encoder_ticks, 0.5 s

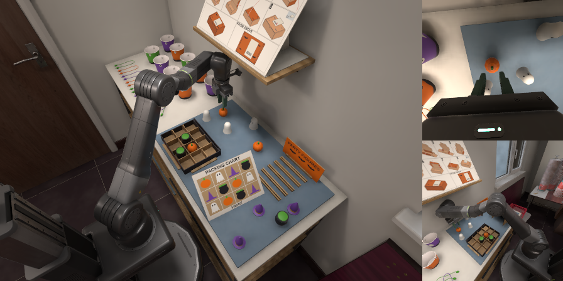R joints -30 54 43 0 83 30, 676 278 103, 0 -1 -100, 0 -100 1, 30. Torso joints 373. Base. Camera 184 -447 883, 31 55 -78, 84 -54 -4
1708,2666,2537,2046,2991,2388,30,373,0,0,2048

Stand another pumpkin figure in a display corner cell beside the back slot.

1710,2680,2523,2045,2989,2386,30,373,0,0,2048
